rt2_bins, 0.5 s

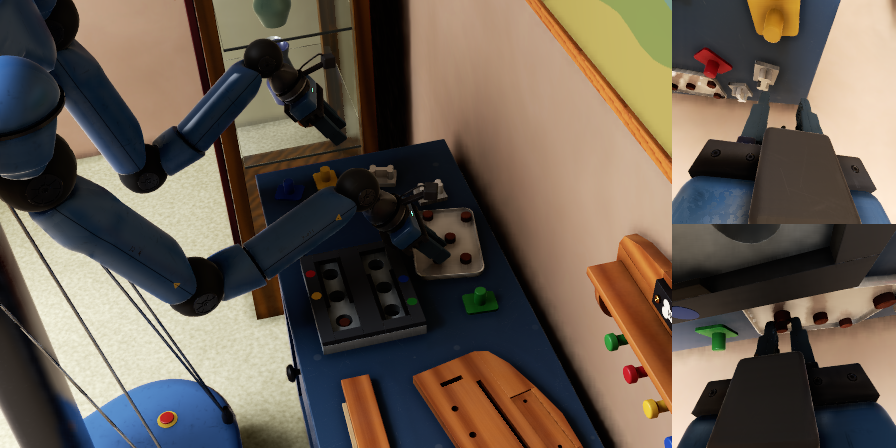R 684 -64 35, 63 -2 -78, 3 100 0, 20. L 568 264 106, 57 -10 -82, 17 98 0, 37. Base. Camera 336 -1272 1198, 10 75 -65, 98 -20 -8

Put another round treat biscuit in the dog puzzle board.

0 79 116 163 128 128 130 206 128 128 128 128 128 128 155 128 128 128
